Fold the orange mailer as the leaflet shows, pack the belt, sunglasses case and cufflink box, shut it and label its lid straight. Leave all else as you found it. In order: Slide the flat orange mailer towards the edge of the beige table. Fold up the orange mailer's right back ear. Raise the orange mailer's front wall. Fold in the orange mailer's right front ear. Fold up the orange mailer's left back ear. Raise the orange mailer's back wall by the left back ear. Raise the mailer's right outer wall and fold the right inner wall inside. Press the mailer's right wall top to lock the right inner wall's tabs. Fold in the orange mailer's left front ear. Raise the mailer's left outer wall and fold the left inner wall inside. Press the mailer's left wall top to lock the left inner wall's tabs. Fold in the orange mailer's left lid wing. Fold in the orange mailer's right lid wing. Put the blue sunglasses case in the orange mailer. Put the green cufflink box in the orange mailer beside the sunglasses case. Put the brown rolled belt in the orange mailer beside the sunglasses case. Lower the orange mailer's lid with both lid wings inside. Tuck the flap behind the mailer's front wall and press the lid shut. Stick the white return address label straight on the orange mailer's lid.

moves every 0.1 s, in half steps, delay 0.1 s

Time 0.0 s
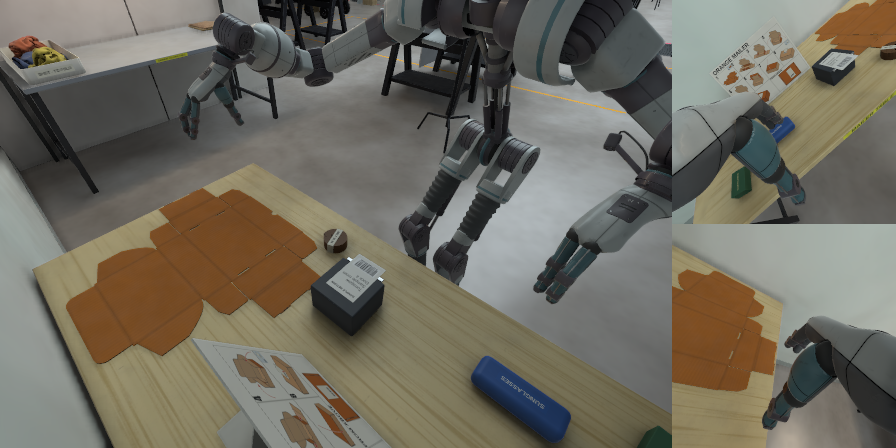C542 R412608476500600499416499446119t521486652i530630654m506630655e483601584 L603616343500600500584501554119t521513652i530370654m506370654e719608402

hold
R500502500 L500502500
R500504500e506494501 Le501496506
R500504500e510486503 L500502500e501490510
R500502500e515478504 L500502500e500486514
Re519476504 Le500484516
R500504502e521470503 Le500482518
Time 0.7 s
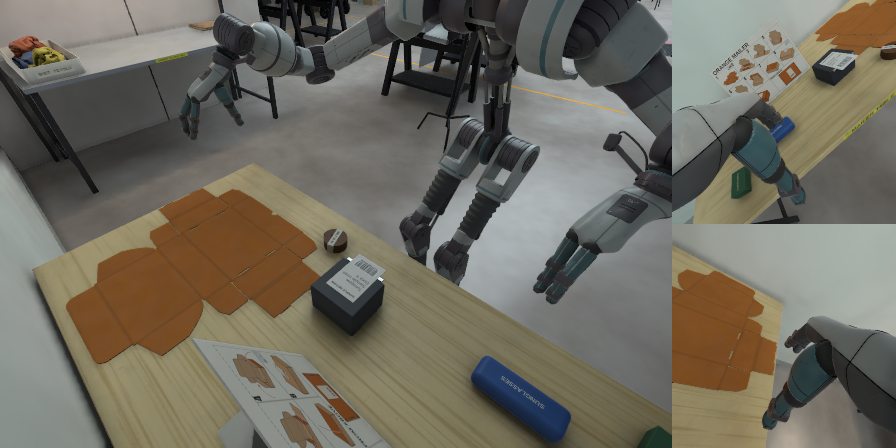C542 R412608476500600499416499446119t521486652i530630654m506630655e484598585 L603616343500600500584500554119t521513652i530370654m506370654e719607404

Re523468503 L502504502e498482518
Re523468503 L502504502e498484518
R502502500e520468501 L500502502e498484514
Re518472500 L500500502e498488512
R500500500e516478498 L500498500e497492508
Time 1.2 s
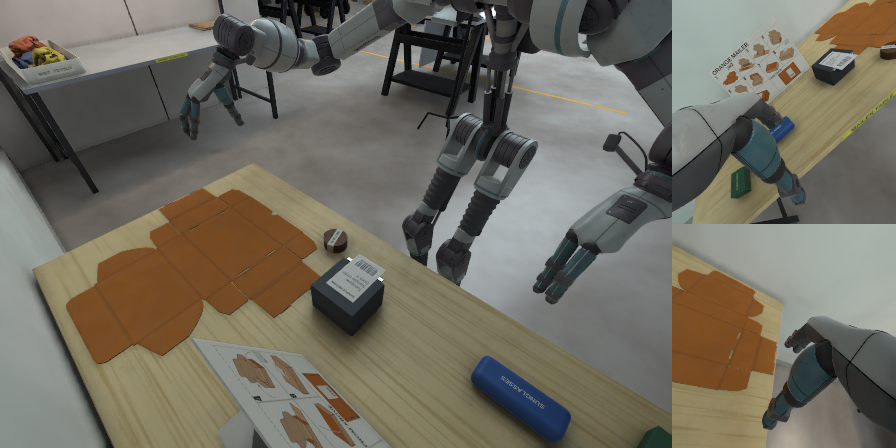C542 R412608476500600499416500446119t521486652i530630654m506630655e490590586 L603616343500600500584501554119t521513652i530370654m506370654e719602409

R500498500e512484498 L500498500e497494504
R500496500e506488499
R500500500
hold
hold
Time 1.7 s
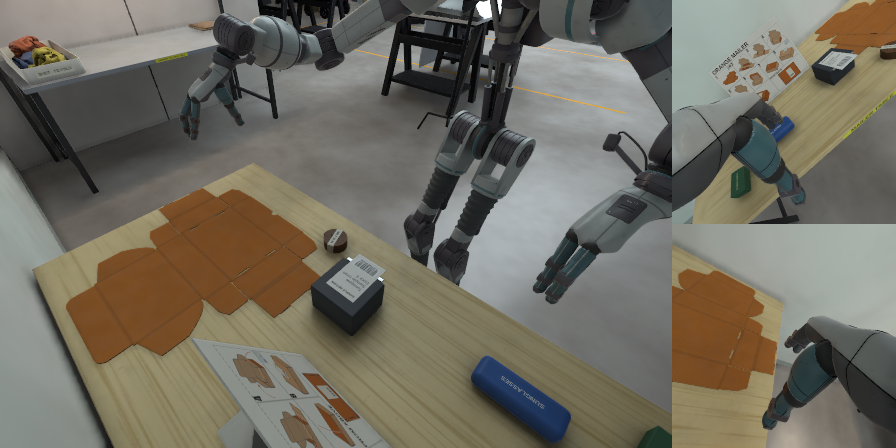C542 R412608476500600499416500446119t521486652i530630654m506630655e492586585 L604616343500600500584500554119t521513652i530370654m506370654e718601410

hold
hold
hold
B500498501
B499495502
B498491503
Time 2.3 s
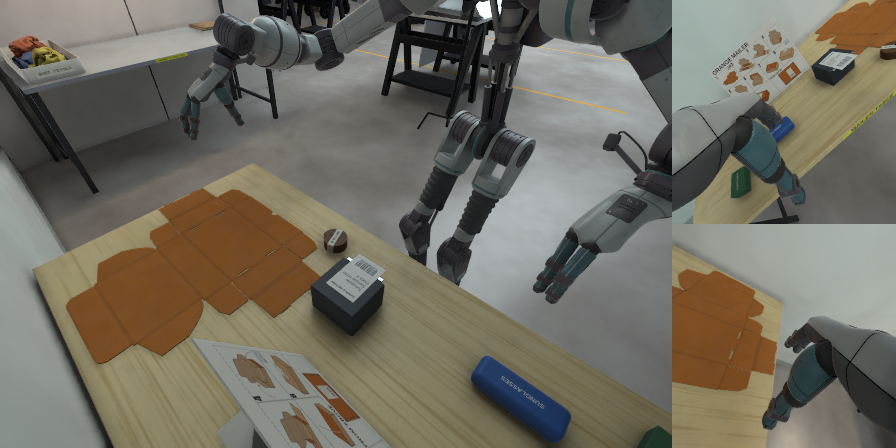C542 R412608476500600499416500446119t521486652i530630654m506630655e492586585 L604616343500600500584500554119t521513652i530370654m506370654e718601411

B497488503
B497485504
B496482506
B496479507
B496477507
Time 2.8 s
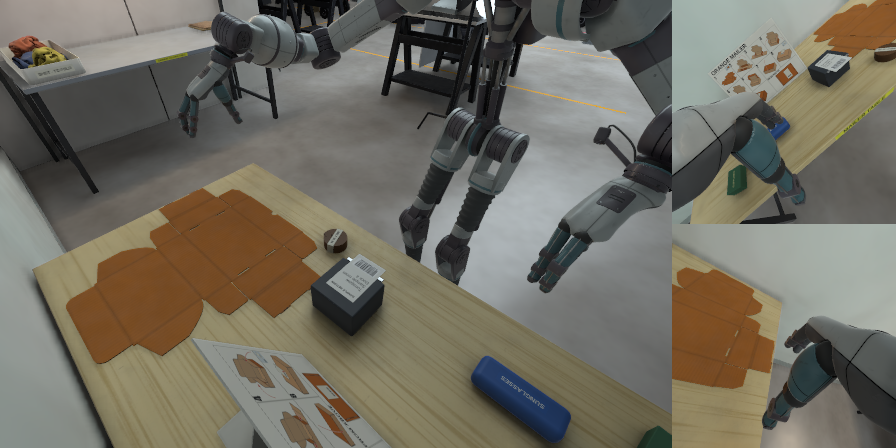C542 R410608480500600499417500444119t521486652i530630654m506630655e488586590 L603616350500600500583501555119t521513652i530370654m506370654e717601419

B495474508
B494472509
B494470510
B494468510
B493466511
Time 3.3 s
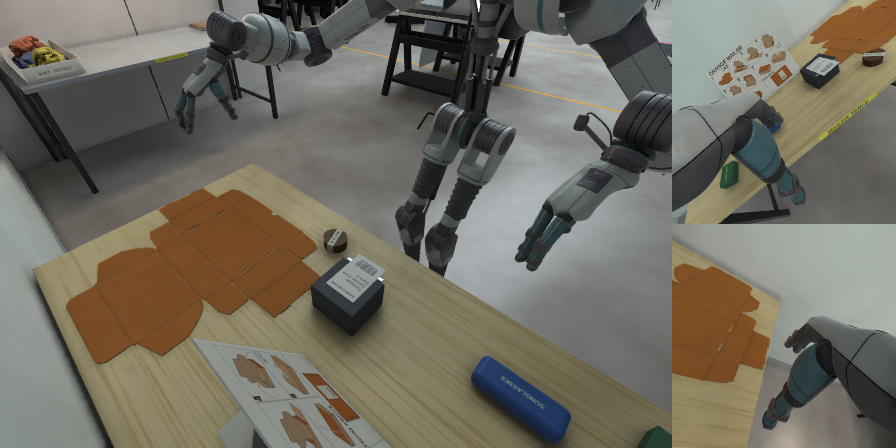C542 R405608487500600499419500442119t521486652i530630654m506630655e480586600 L602616363500600500581501558119t521513652i530370654m506370654e714601436

B493464511
B493463512
B492462512
B492461512
B492460512
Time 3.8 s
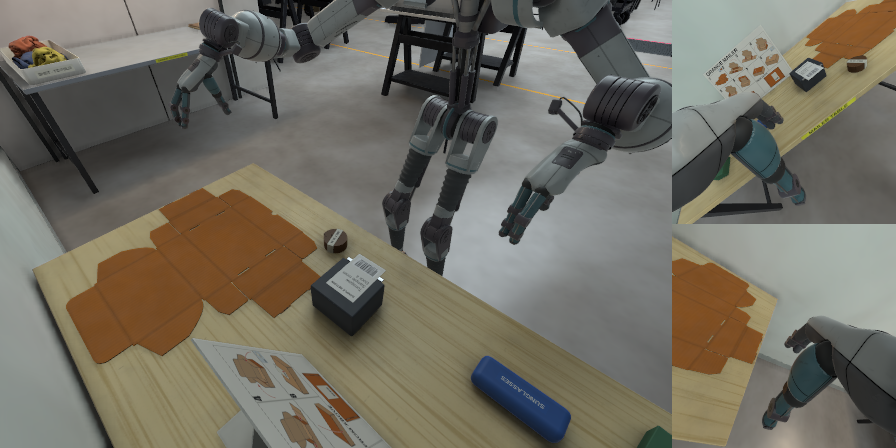C542 R398608496500600499421500438119t521486652i530630654m506630655e468586612 L601616381500600499579501562119t521513652i530370654m506370654e709601458

B492460513
B492460513
B492461513
B493461512
B493461512
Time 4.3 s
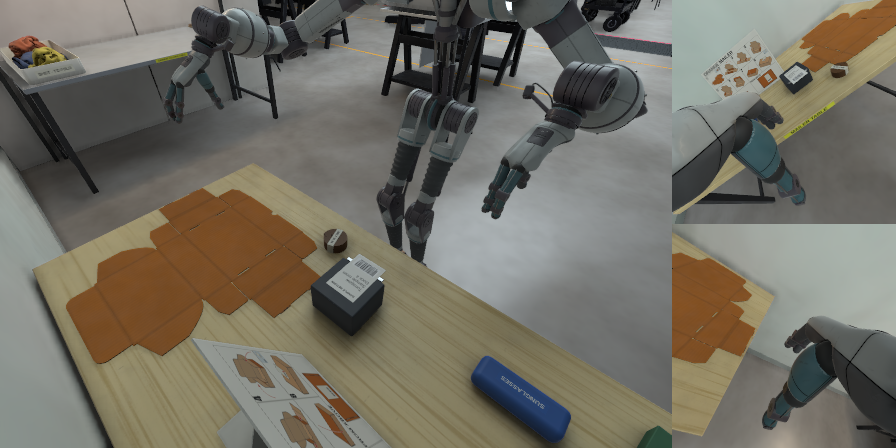C542 R390608507500600499424500435119t521486652i530630654m506630655e454586626 L598616401500600499576501565119t521513652i530370654m506370654e702601483

B493462512
B492463512
B493465511
B493467511
B494469510
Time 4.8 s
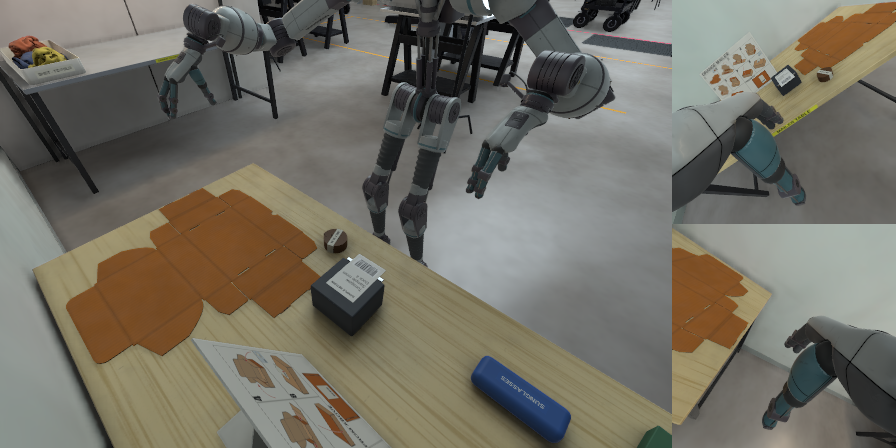C542 R382608516500600499427500431119t521486652i530630654m506630655e441586638 L594616420500600499573501568119t521513652i530370654m506370654e695601506

B494470509
B495472508
B495475508
B495478508
B496480507
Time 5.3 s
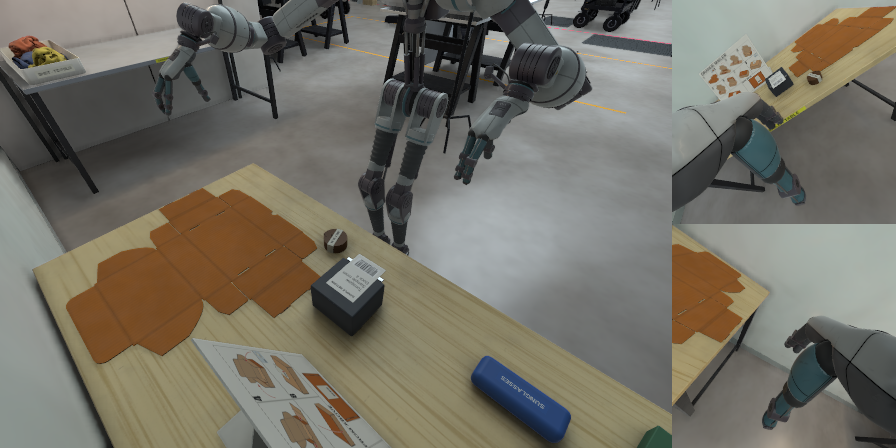C542 R375608523500600499430499429119t521486652i530630654m506630655e430586646 L590616434500600499570501571119t521513652i530370654m506370654e688601524

B497483505
B497486504
B497490503
B498493502
B499496501
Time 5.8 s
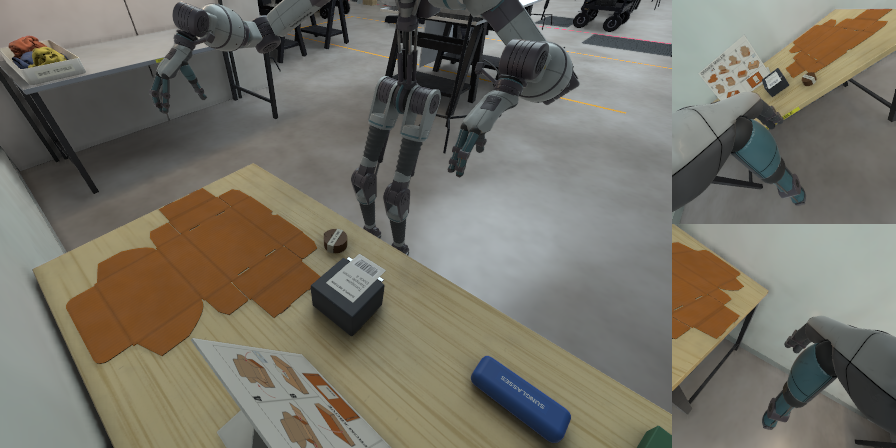C542 R371608527500600499431500428119t521486652i530630654m506630655e424586651 L588616442500600499569501572119t521513652i530370654m506370654e685601534

hold
hold
hold
hold
hold
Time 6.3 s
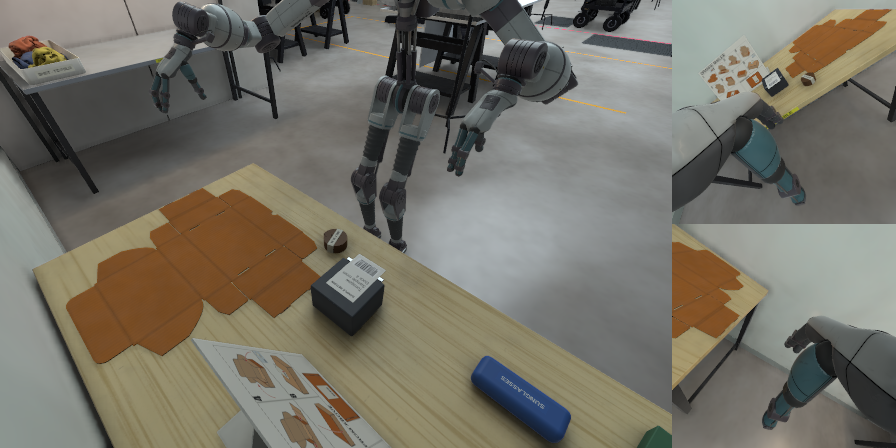C542 R371608527500600499431500427119t521486652i530630654m506630655e423586652 L588616442500600499569501572119t521513652i530370654m506370654e684601535

R499508474498500502500t500502501i500498501m500498500 L463504477498500502500t500498501i500502501m500502500
R497516448497500504500t500505501i500494501m500494500 L427510453495498505500t500495501i500506501m500506500
R497522432495498505500t500509501i500491501m500491500 L411514439495498505500t500491501i500509501m500509500
R495520432495498505500t500510501i500490500m500489500 L409514439495498505500t500490501i500510500m500511500
R496518436495500505500t500511500i500490500m500489500 L410512443495498507500t500489500i500510500m500511500
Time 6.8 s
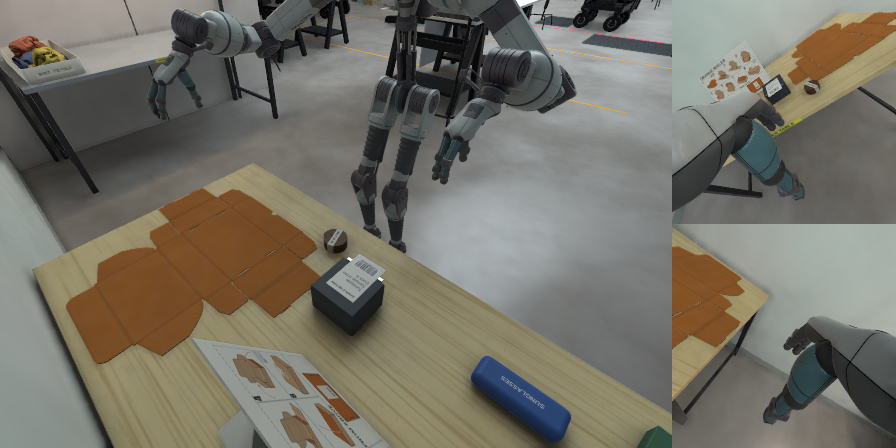C542 R370611516498600497432496427108t522493653i530621655m506623654e424589644 L574618433497600497568504573108t522507653i530379655m506377654e678604523

R498516440495500507500t500511500i500490500m500489500 L412510447493498507500t500489500i500510500m500511500
R500518439495498507500t500511500i500490500m500489500 L412512447493498507500t500489500i500510500m500511500e432530442
R498518438493498505500t500511500i500489500m500489500 L412512443493498507500t500489500i500511500m500511500e426530445
R498520436493500505500t500511500i500489500m500489500 L410512443493498507500t500489500i500511500m500511500e425528449
R496520436495500507500t500510500i500489500m500489500 L410512443493498507500t500490500i500511500m500511500e423524454
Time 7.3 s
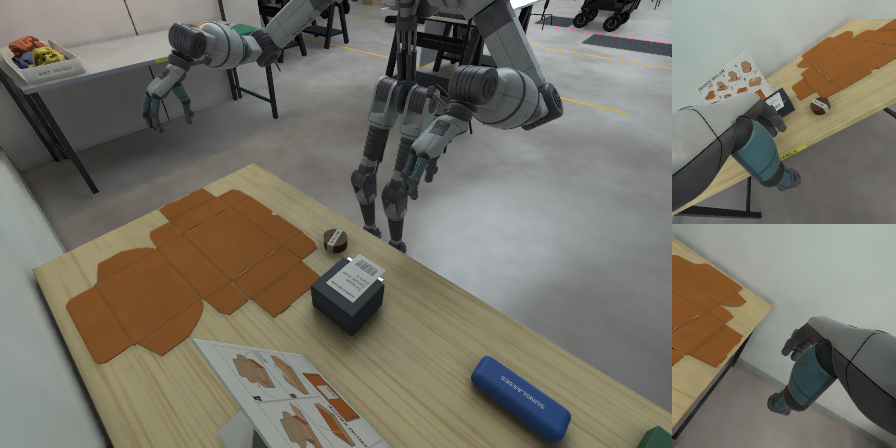C542 R369616499493599492433490427075t522510653i530605655m506606654e425594630 L550621418493599492566511574075t522490653i530395655m506394654e661610504

R496518438495498507500t500508500i500496500m500495500 L410512445493498507500t500492500i500504500m500505500e420524458
R498518438495498505500t500502500i500496500m500495500 L410512445493500507500t500498500i500504500m500505500e418522460
R500520439495500505500t500502500 L412514445493500507500t500498500m500502500
R498516438493500507500i500497500m500498500 L412512443493498507500i500503500
R496518438493500507500t500509499i500493499m500497499 L410512445493498507500t500492499i500507499m500503499
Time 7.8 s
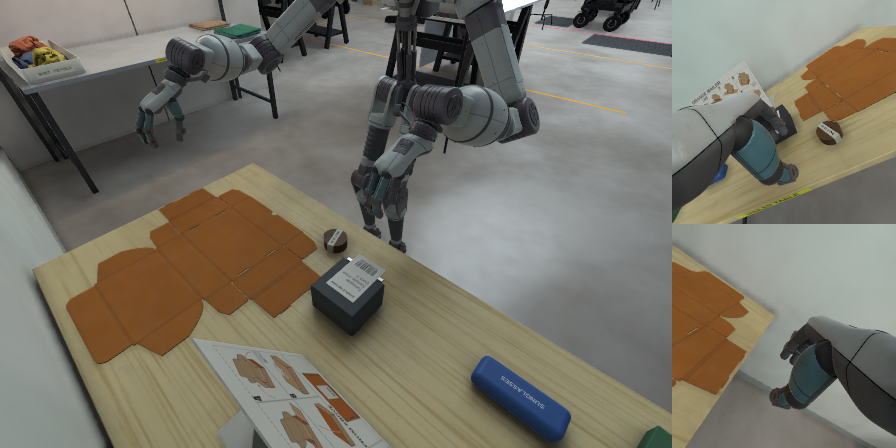C542 R368620482489599488434483427058t522518653i530597655m506596655e427596616 L526624403488598487565518574058t522482653i530403655m506403655e640616492

R498520438495498505500t500501500i500500499m499500500 L410512445493498507500t500499500i500500499m500501500
R498518438495498505500i500501500m500501500 L410512445493498507500i500499500
R496520438495500507500m500501500 L410512445493498507500
R498520438493500507500 L410514445493498507500m500499500
R498518438493500505500 L412512445493498507500
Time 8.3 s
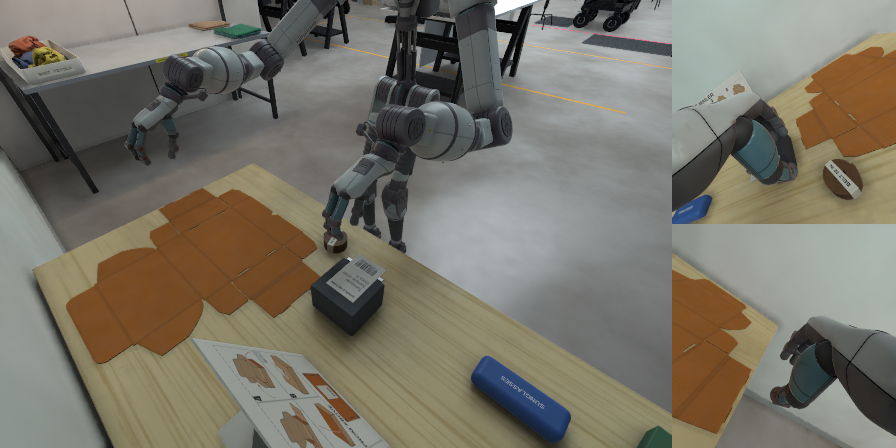C542 R367625464484597483435477427056t521520653i530596655m506596654e431598601 L503628388484597482562524574055t522480653i530404655m506404654e616618484

R498518438495498505500 L412512445493498505500
R496520438495498507500 L410512445493498505500
R496518438495500507500 L410512445493498507500
R498520438495500505500 L410514445493498507500
R498518438493500505500 L412514445491498507500
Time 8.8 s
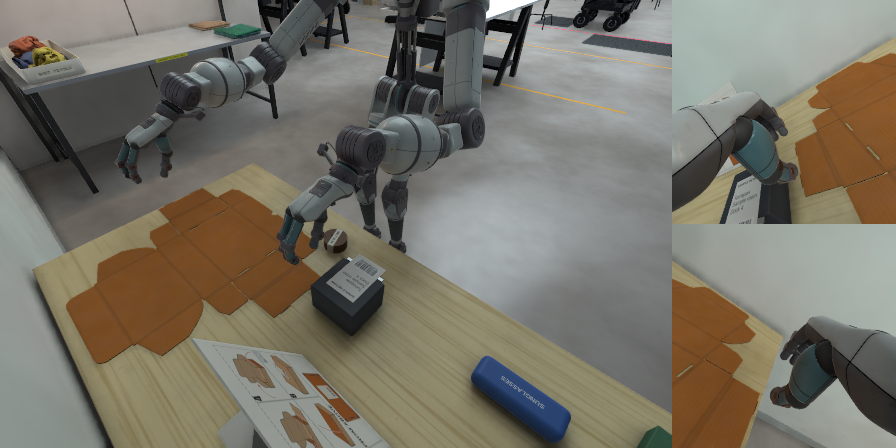C542 R366630447480596479437471428056t521520653i530596655m506596654e435597586 L479631373480595477560531574056t522480653i530404655m506404654e593615477

R498518438493500507500 L410512445491498507500
R498520438495498507500 L412514445493496507500
R496520438495498507500 L410512445493498505500
R497530444 L410516445495498505500
R498540452496500503500 L415524449
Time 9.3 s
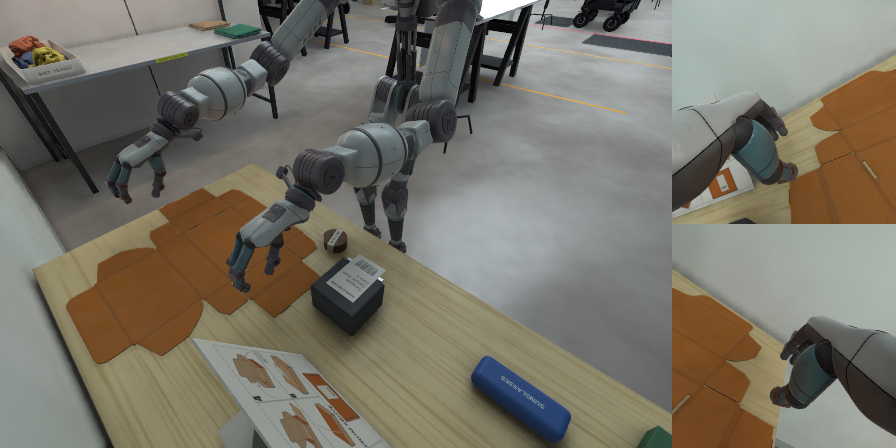C542 R365635430476593474440464429056t521520653i530596655m506596654e440592570 L455635357476593471557538573056t522480653i530404655m506404654e568606471

R498550470 L436548462496500503500
R498556488 L461568477
R500540500 L483554492
R500510500 L494516499
R500494500
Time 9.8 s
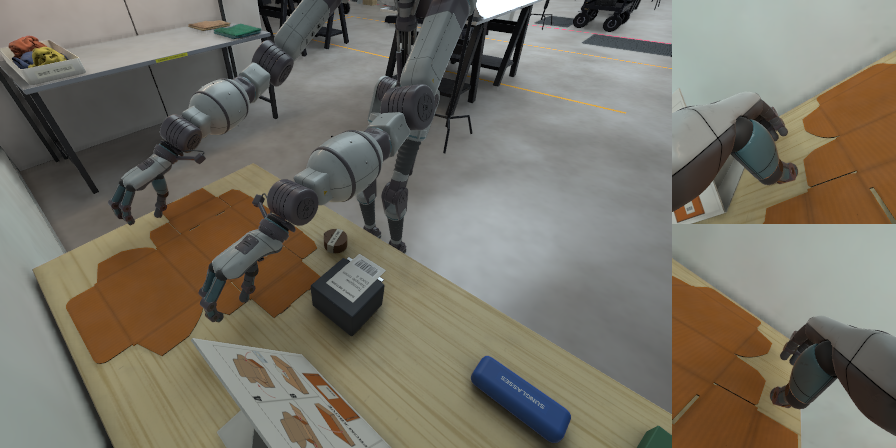C542 R364647424475593473440463429056t521520653i530596655m506596654e445589559 L443646349474592470556539573056t522480653i530404655m506404654e549593467

hold
hold
hold
R498500498 L497500496
R498500498 L498502498
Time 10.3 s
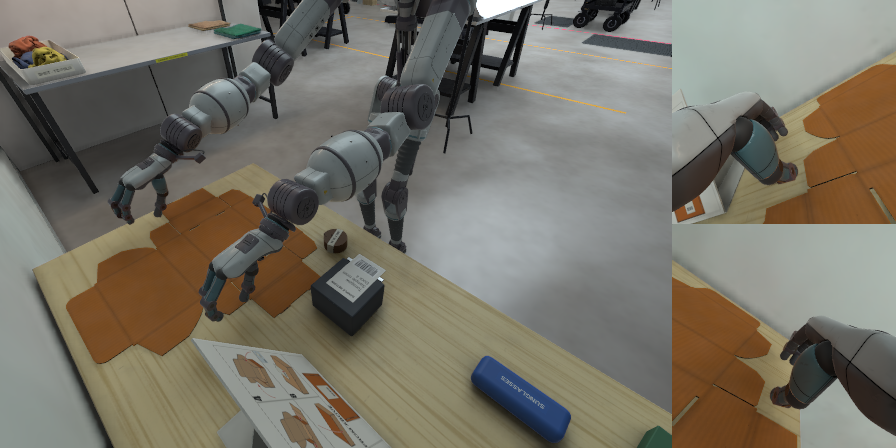C542 R365646424475593473440463429056t521520653i530596655m506596654e446589559 L443646350474592470556540573056t522480653i530404655m506404654e549593468

hold
L500500500
hold
hold
R502524502 L506524501
R506544503 L511546505
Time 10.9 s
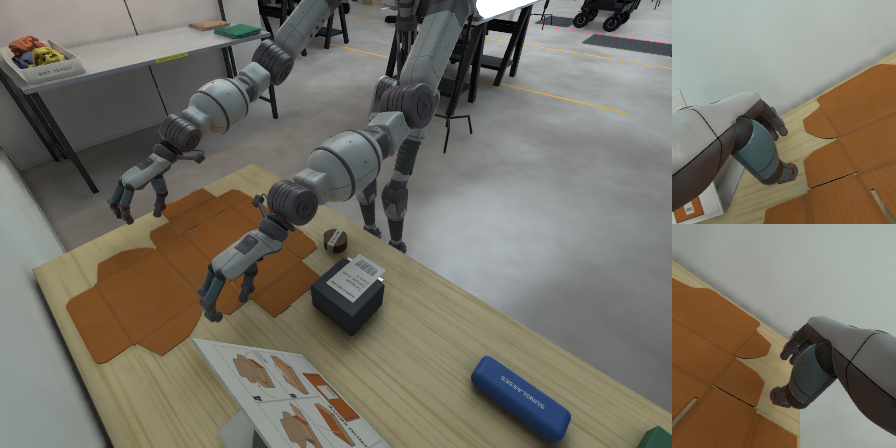C542 R364647424475593472440463429056t521520653i530596655m506596654e446588559 L443647349474592470556540573056t522480653i530404655m506404654e549592467

R513538504 L510540511
R511510507 L502512516
R494504531e485522540 L489506536
R477504555e472528564 L473504558t500503500
R467504571e470530575 L467504569t501504500
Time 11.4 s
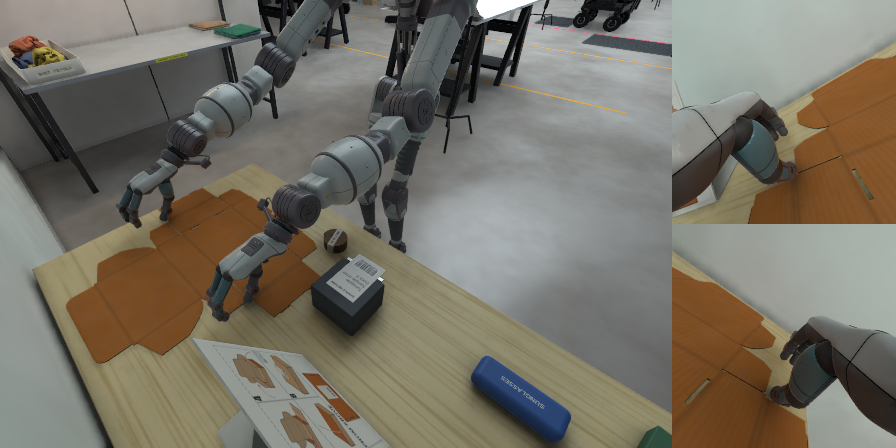C542 R365652429475593473440463429054t522522653i530596655m506596654e447592561 L443652355474592470556540573052t520477653i530404655m506404654e550597471

R467504571t499497500e472526574 L463504571t502505500
R467502571 L467502569t502506501
R473504570t498495500 L471504568t502506501
R487502572 L485504571t502506501
R504502572 L502504572t503506501e534546540
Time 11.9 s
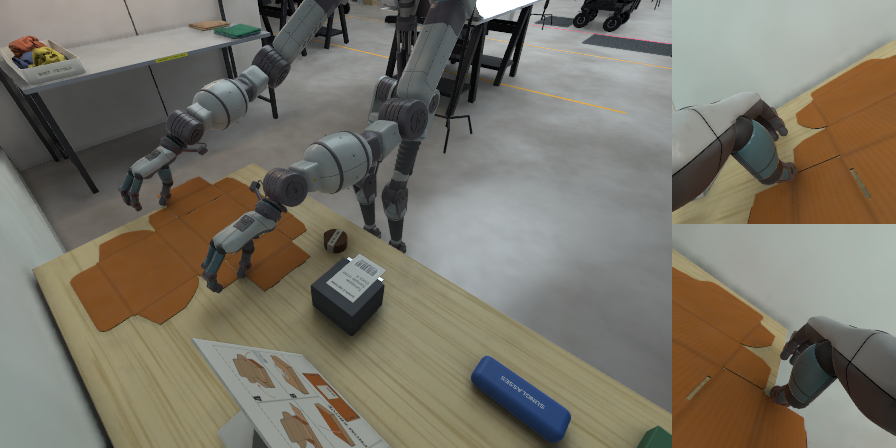C542 R358652447475593473440463429054t522522653i530596655m506596654e439598581 L435652373474592470556540573054t520478653i530404655m506404654e550608483

R523502568t498496500 L525504567500498500500t503506501e565544520
R540500561 L542504559t503507501e585536503
R552500556 L550506556e589530500
R554500553t500500501 L552506554t500507500
R551500552t501501500 L552508556t499507500
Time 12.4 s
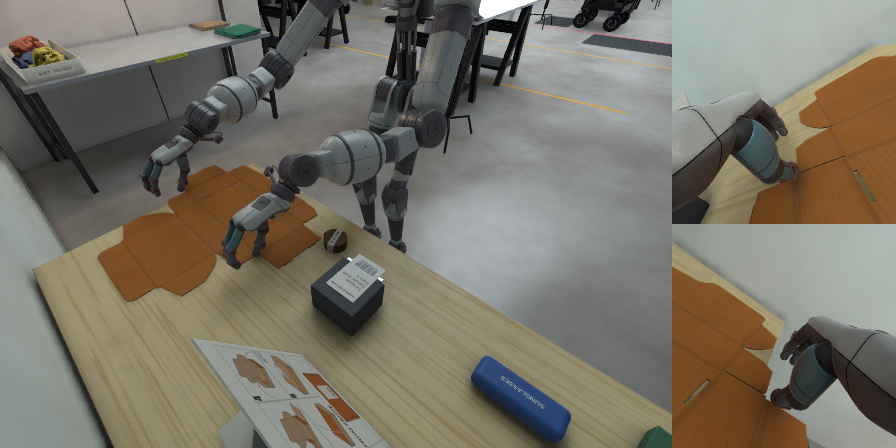C542 R367652464475593472440463430058t520517653i530596655m506596654e440608603 L444652390474592469556540573055t524479654i530404655m506404654e567618488

R552502554t501502500 L552508556t498507500
R552500554t502502500 L554506555t498507500
R551502552t501501500e515518567 L554506553t497507500
R551500552 L554506553
R551502552 L554508553
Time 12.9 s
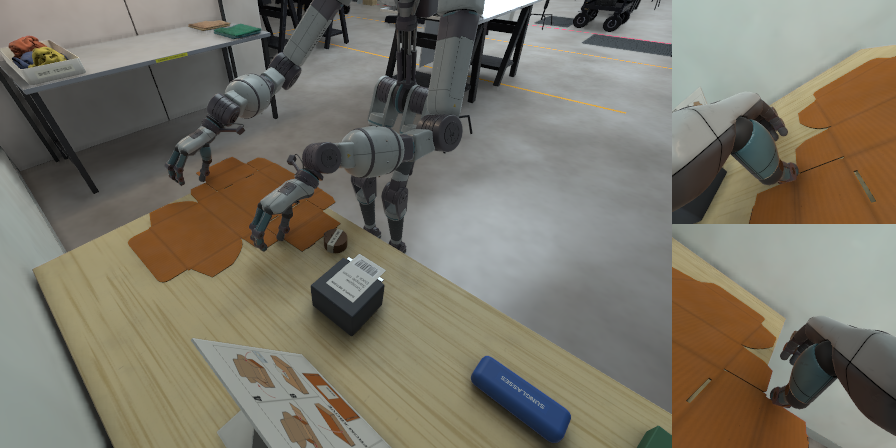C542 R381652479475593472440462430055t521520653i530596655m506596654e446615621 L458652405474592469556540573055t522480653i530404655m506404654e584627497

R551502552 L554506553t498507500e563518532
R549502550 L549506550
R530500530 L532506532
R507498509502498500500 L511502511t499509500i500497500m500498500
R487482494504492499500 L496478497t499513500i500494500m500495500
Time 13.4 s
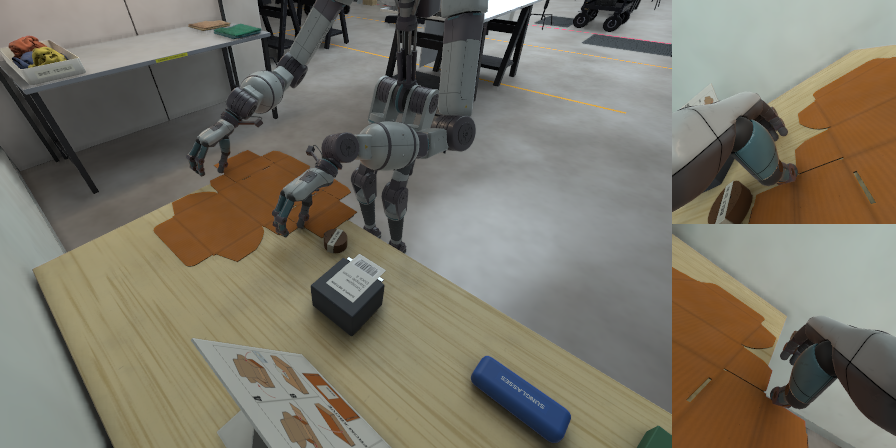C542 R392652490475593472440462430055t521520653i530596655m506596654e451618636 L469652416474592469556540573057t521481653i530404655m506404654e598631505

R480470488506486497500 L490456497t499515500i500492500m500492500
R487474490509476495500 L484460534504502497500t500505500m500494500
R499492494511468494500 L482488577505504495500t501497500
R503502496511464494500 L479502598505506495500
R503502496511464492500 L477500598505506495500t501495500
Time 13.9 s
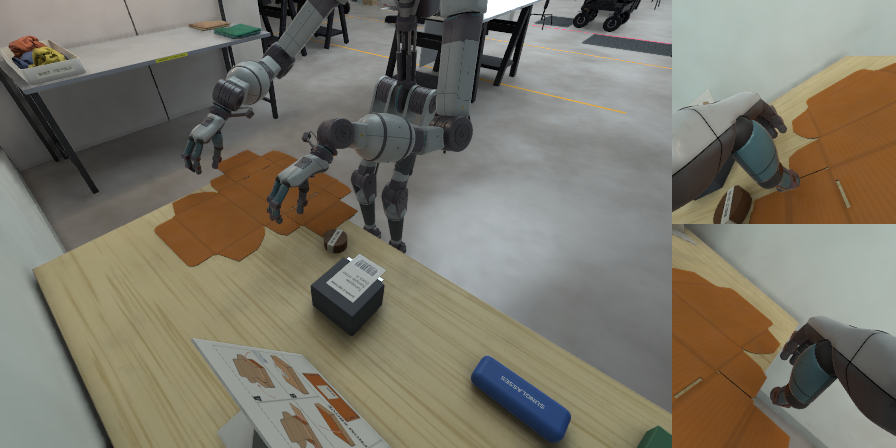C542 R391648488482595475455470416055t521520653i530596655m506596654e439608636 L466646426476593472558537573075t520492653i530396655m506396654e596632506

R501500492511464492500 L476502596507504495500e489512536
R503502492513464492500 L478506596507504495500
R503502494513464492500 L476504596505506493500e494504517
R505502493511464492500 L477504598505506493500e498500500
R503500496505466493500 L478502596507504495500e494500503
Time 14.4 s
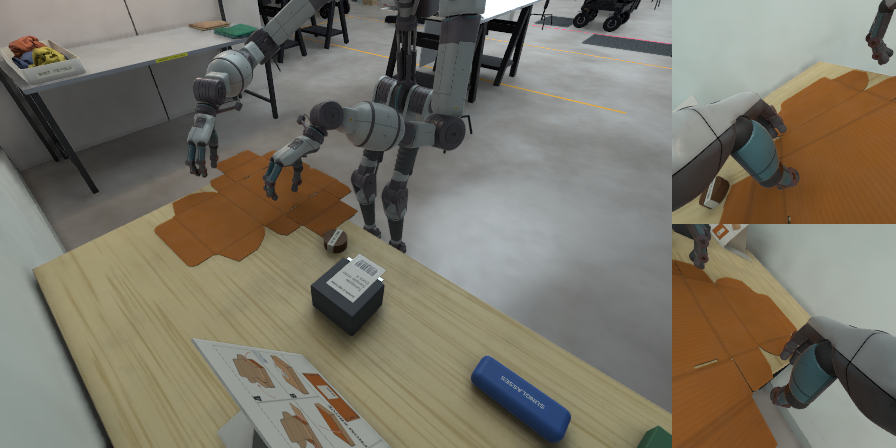C542 R392648487494598482484482403055t521520653i530596655m506596654e424592633 L459646452479595478563531571072t521488653i530396655m506396654e594635515

R506502497499466494500 L478504596507504495500e495498493
R504498501489468495500 L476502596507506495500e488500498
R505498505481470494500 L480504589507506495500e486500500
R503498508477470493500 L488502558e490498497
R503496506477470493500 L494496519
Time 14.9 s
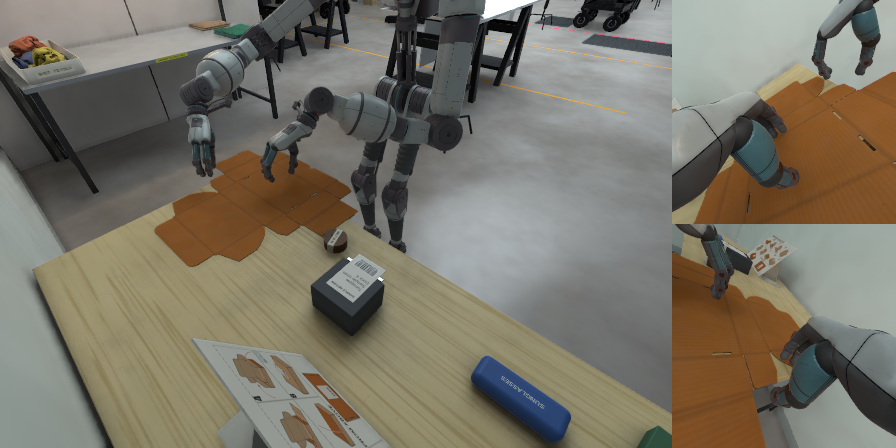C542 R394648487503597474512474404055t521520653i530596655m506596654e421588631 L454648478482597484567524570072t521488653i530396655m506396654e592635516

R504500503477472493500
R507502505477472493500
R505498505477470495500
R503498506479472495500 L500500500
R502500502487482496500
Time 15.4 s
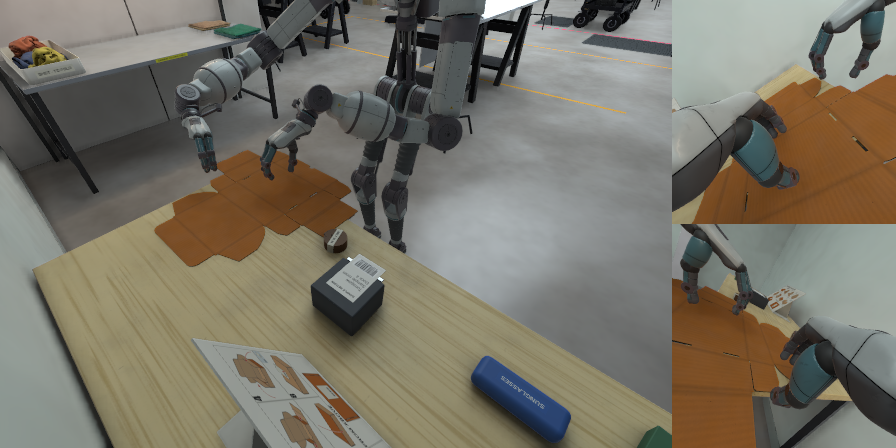C542 R395646487517588457535453419055t521520653i530596655m506596654e426596628 L454647478482597485567523570072t521488653i530396655m506396654e591635515

hold
hold
hold
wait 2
R500502502
L502500502
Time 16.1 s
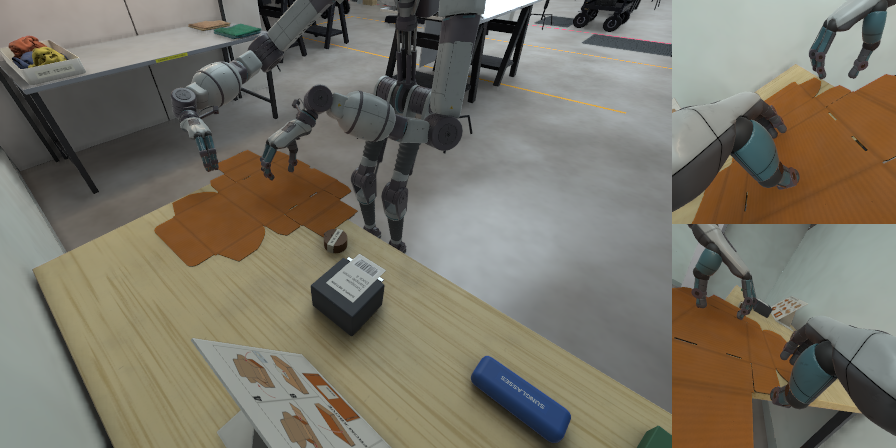C542 R396646487521587455538450422055t521520653i530596655m506596654e428597625 L454647478482597485567523570072t521488653i530396655m506396654e591635515

hold
hold
hold
R502506498 L497522494
R501512496 L496542488500498498500
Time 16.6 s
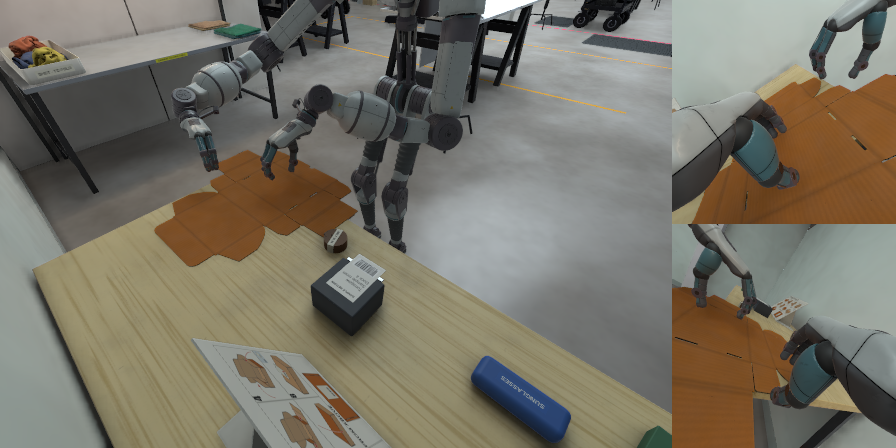C542 R396647488521587455538450422055t521520653i530596655m506596654e428597625 L454647478482597485567523570072t521488653i530396655m506396654e592635515

R501514496500498500500 L497538490
R501512496 L497518496
R501512496 L498514498
R503514496 L498516498
hold
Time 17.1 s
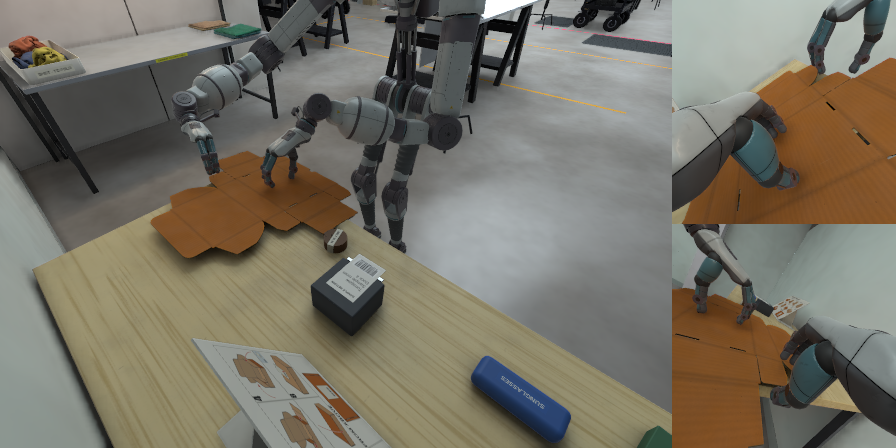C542 R396650487521587455539450423055t521520653i530596655m506596654e429598623 L454654477484597485567522571073t521489653i530396655m506396654e591635516

R501502496
R514504486
R527504474 L500510498500500500500t501498501
R525500475e499500490 L497516494509500493500e486496486
R515492480 L493520491518500483500t502498501e470484458
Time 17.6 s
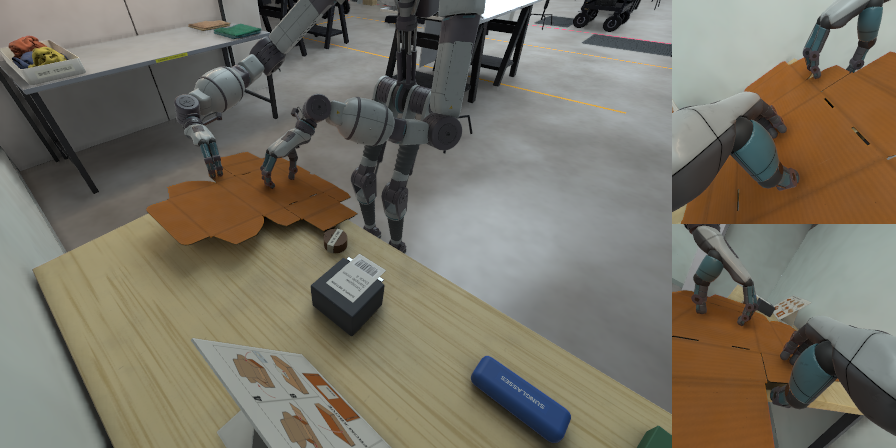C542 R400651484521587455539450423055t521520653i530596655m506596654e430600621 L453654477484598485567522571073t521489653i530396655m506396654e591635516

R508486487 L490526489521500479500e464476440
R510480487502500500500 L493530491521500479500t502498500m500500501e464480454
R521466475506500503500t501502500 L497528494514500486500t502499500e479492481
R531452464511500507500t501502500 Lt501496500i500502500m500501501
R544456452515500508500 Lt499500500i500498501m500498501
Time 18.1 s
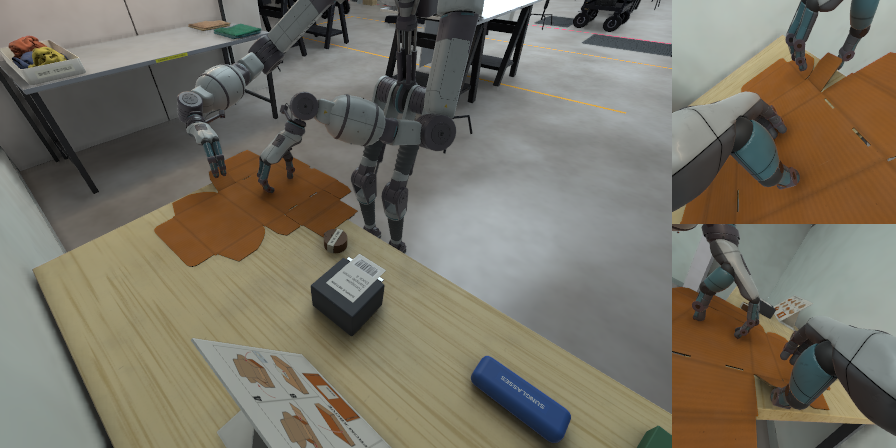C542 R404646479521588457540452422057t521519653i530596655m506596654e428597621 L452656475499600502568500573070t522488654i530398654m506398654e582630505

R553470443517500508500t501503500 Lt499500500i500498500m500498501
R558492438517500508500 Lm500498501
R557510440515500508500 Lt499501500
R549528447509500505500e506498453 Li501498500m500498501
R539538459 Lm500497502
